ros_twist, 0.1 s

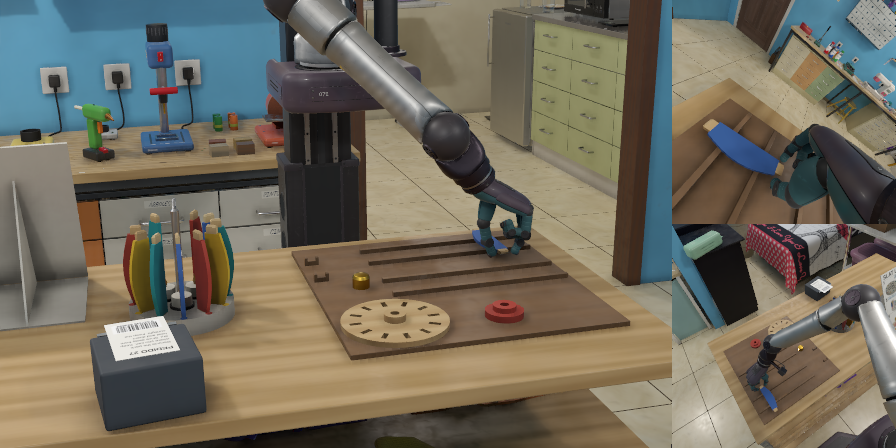R 536 195 26, -4 0 -100, -1 100 0, 15, tips 15 26 124, 15 68 125, 6 44 74, -10 40 66, -22 39 60. Base. Camera 1966 -395 561, -93 20 -30, 21 98 -3

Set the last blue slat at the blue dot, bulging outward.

twist: {linear: {x: 0.000, y: 0.000, z: 0.000}, angular: {x: 0.00, y: 0.00, z: 0.00}}
gripper: {position: 0.008}
thumb: {thumb_x: 0.000, thumb_y: 0.000, thumb_z: 0.000}
index: {index_x: 0.000, index_y: 0.000, index_z: 0.000}
middle: {middle_x: 0.000, middle_y: 0.000, middle_z: 0.000}
ring: {ring_x: 0.000, ring_y: 0.000, ring_z: 0.000}
little: {little_x: 0.000, little_y: 0.000, little_z: 0.000}
cmd_vel: {linear: {x: 0.000, y: 0.000}, angular: {z: 0.00}}
